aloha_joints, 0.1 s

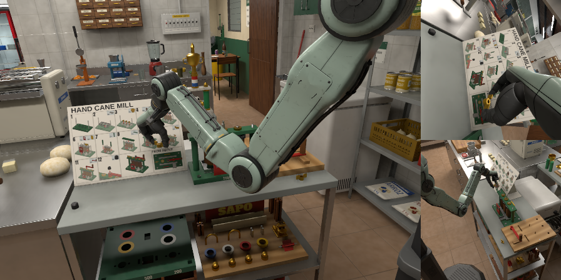R joints -8 24 103 -11 -87 -17, 704 42 129, 9 -32 -94, 97 26 0, 23, tips 19 27 149, 20 84 150, 8 54 76, -14 51 67. Torso joints 744. Camera -122 492 515, 71 -59 -39, -66 -75 -5
[-0.134, 0.414, 1.799, -0.188, -1.515, -0.302, 0.20, 0.019, 0.027, 0.149, 0.020, 0.084, 0.150, 0.008, 0.054, 0.076, -0.014, 0.051, 0.067, 0.744]

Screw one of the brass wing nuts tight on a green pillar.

[-0.110, 0.411, 1.881, -0.281, -1.616, -0.250, 0.07, 0.020, 0.040, 0.146, 0.022, 0.072, 0.147, 0.008, 0.054, 0.077, -0.013, 0.051, 0.068, 0.744]
